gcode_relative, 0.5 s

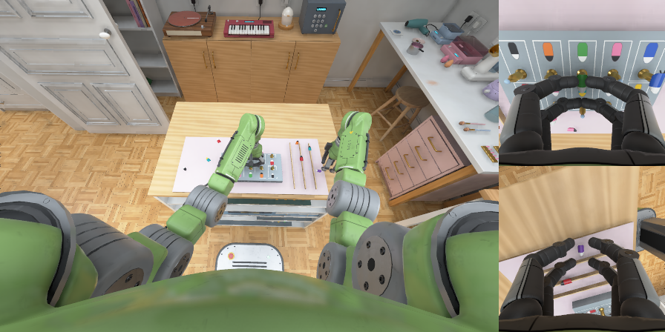R 504 -351 68, -10 3 -99, -96 24 11, 19, tips 18 -18 146, 18 18 147, -18 18 147, -18 -18 146. L 518 2 56, -2 0 -100, 2 100 0, 7, tips 19 11 130, 18 -12 130, -18 -6 130, -18 6 130. Base. Camera 98 0 783, 48 1 -87, 2 -100 0

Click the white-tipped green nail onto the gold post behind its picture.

T1 G91 G1 X-0.3 Y-0.3 Z7.8 A-2.8 B-0.8 C-24.6 S19.3
T2 G91 G1 X-0.2 Y-0.1 Z3.7 A0.0 B0.0 C0.0 S9.4
T2 M100 (thumb) 0.0 5.0 0.9
T2 M100 (index) -2.0 -5.9 0.7
T2 M100 (middle) 0.0 -6.7 2.6
T2 M100 (ring) 0.0 6.1 2.5
